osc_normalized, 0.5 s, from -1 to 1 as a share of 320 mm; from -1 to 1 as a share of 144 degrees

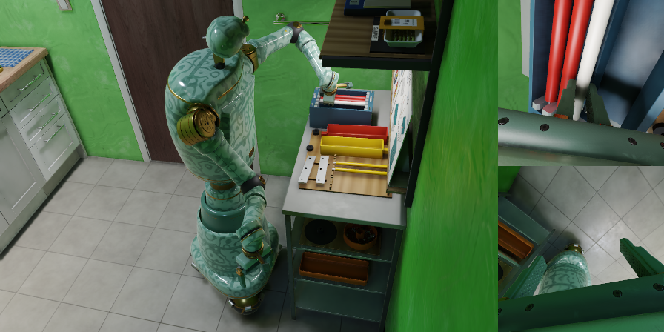R 322 -472 -3, 0 0 -100, -50 -86 0, 110. L 387 453 102, -3 52 -86, 6 -85 -52, 17. Base. Camera 712 -1288 1255, -31 69 -65, 94 33 -10

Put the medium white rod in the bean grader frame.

[0.000, 0.000, 0.000, 0.000, 0.000, 0.000, -1.00, -0.002, -0.001, -0.010, 0.000, 0.001, 0.000, 0.88, 0.000, 0.000, 0.000]
